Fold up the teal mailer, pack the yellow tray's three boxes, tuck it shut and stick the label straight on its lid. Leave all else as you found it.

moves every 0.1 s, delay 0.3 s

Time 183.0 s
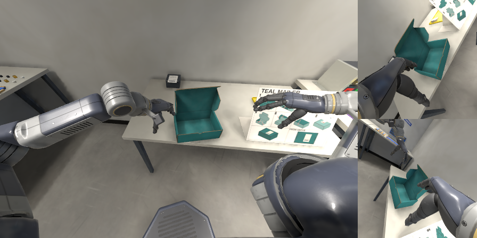C548 R585583326464591520421459545096t515488623i520602625m504607625r487607622l472605602e606605262 L483597332505600507442509419096t515512623i521395625m504393625r488393622l473397603e392561280

L484499493 B502486497
L484499493500499500500 B501486498
L484500493 B501486498
L484500493e489502485 B501485497
L483499493e491500485 B502485497
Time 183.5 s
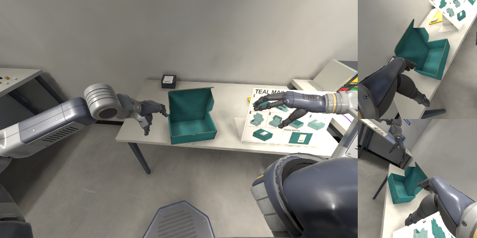C548 R585583326464591520421459545096t515488623i520602625m504607625r487607622l472605602e606605262 L475596329505600507442509419096t515512623i521395625m504393625r488393622l473397603e386562273

L483500493499499500500e491501485 B502485497
L483500493e489502483 B502484497
L482500493 B501484497
L483499493 B501484497
L483499492500499500500 B501484497
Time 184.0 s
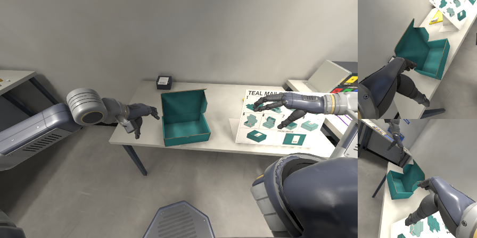C548 R585584326464591520420459545096t515488623i520602625m504607625r487607622l472605602e606605262 L466597326505600507444508418096t515512623i521395625m504393625r488393622l473397603e380564265

L482499492 B502484497
L482500493 B502484497
L482500493 B502483497
L482500492500499500500e493502480 B501483497
L482499491e494502480 B501483497
